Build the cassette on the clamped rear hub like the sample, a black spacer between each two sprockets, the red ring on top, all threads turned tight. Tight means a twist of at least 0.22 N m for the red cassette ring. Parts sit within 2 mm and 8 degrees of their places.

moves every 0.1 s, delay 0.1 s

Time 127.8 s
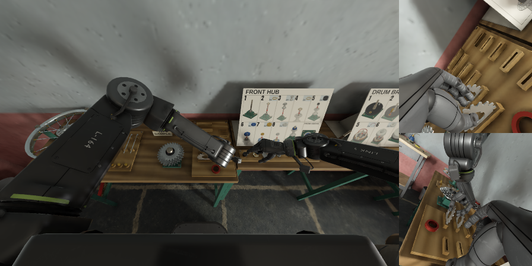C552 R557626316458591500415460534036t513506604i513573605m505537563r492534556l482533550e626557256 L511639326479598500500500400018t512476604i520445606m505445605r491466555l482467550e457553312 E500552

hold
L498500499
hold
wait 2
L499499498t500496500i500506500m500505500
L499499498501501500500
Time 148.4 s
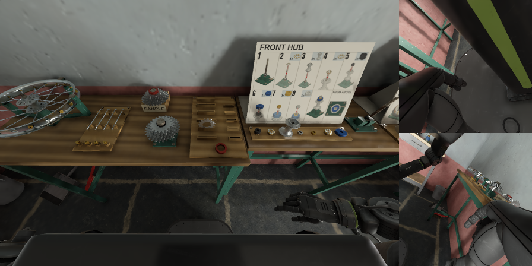C552 R566620264458591500415460534036t513506604i513573605m505537563r492534556l482533550e620551199 L454714208500600501413500450081t512510603i520412605m505410605r492466556l482467550e401614235 E500552

R499527500e500527500 L499527500e500527500
R499526500e500527500 L500526500e499526500
R499526501e500527500 L500526500e499526501
R500527501e500527500 L500527501e500527500
R500527500e500527500 L500527500e500527500
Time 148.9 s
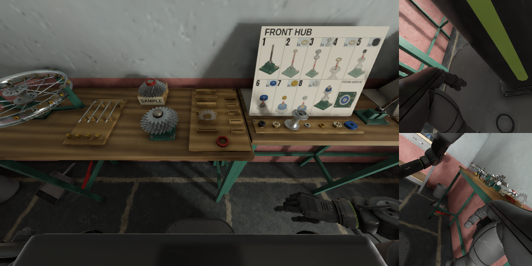C552 R566620264458591500415460534036t513506604i513573605m505537563r492534556l482533550e620550199 L454714208500600501413500450081t512510603i520412605m505410605r492466556l482467550e401614235 E500552

R500527500e500527500 L500528500e500527500
R500526500e500527499 L500527500e500527500
R499527500e500527500 L500527500e500527500
R499526500e500527500 L500526500e499526500
R499527500e500527500 L500527500e500527500
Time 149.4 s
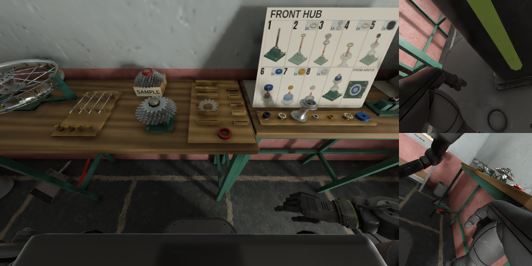C552 R566620264458591500415460534036t513506604i513573605m505537563r492534556l482533550e620550199 L454714208500600501413500450081t512510603i520412605m505410605r492466556l482467550e401614235 E500552

R500525500e500527499 L499526500e499526501
R500523500e499526498 L499523500e497525501
R500519500e498524497 L500519500e496522501
R500514500e499518498 L500514500e497517501
R500509500e499512499 L500510500e498511501
